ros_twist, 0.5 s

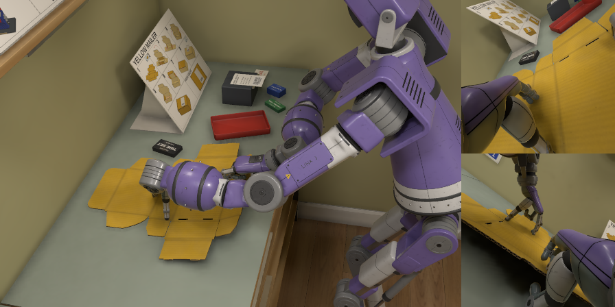R 428 133 841, 37 8 -93, 91 19 38, 28, tips 16 17 107, 16 77 107, 6 44 75, -10 40 66. L 602 253 836, 2 -1 -100, -55 84 -2, 94, tips 15 8 124, 23 -102 125, 6 -102 125, -10 -40 66. Base. Camera -61 1258 1921, 32 -72 -61, -92 -38 -4

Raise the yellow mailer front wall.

right_twist: {linear: {x: -0.002, y: -0.001, z: -0.006}, angular: {x: 0.00, y: -0.02, z: 0.00}}
right_gripper: {position: 0.028}
right_thumb: {thumb_x: 0.000, thumb_y: 0.000, thumb_z: 0.000}
right_index: {index_x: 0.000, index_y: 0.000, index_z: 0.000}
right_middle: {middle_x: 0.000, middle_y: 0.000, middle_z: 0.000}
right_ring: {ring_x: 0.000, ring_y: 0.000, ring_z: 0.000}
left_twist: {linear: {x: -0.006, y: 0.000, z: 0.020}, angular: {x: 0.00, y: 0.01, z: -0.02}}
left_gripper: {position: 0.095}
left_thumb: {thumb_x: 0.002, thumb_y: -0.001, thumb_z: -0.001}
left_index: {index_x: 0.000, index_y: 0.000, index_z: 0.000}
left_middle: {middle_x: 0.000, middle_y: 0.000, middle_z: 0.000}
left_ring: {ring_x: 0.000, ring_y: 0.000, ring_z: 0.000}
cmd_vel: {linear: {x: 0.000, y: 0.000}, angular: {z: 0.000}}
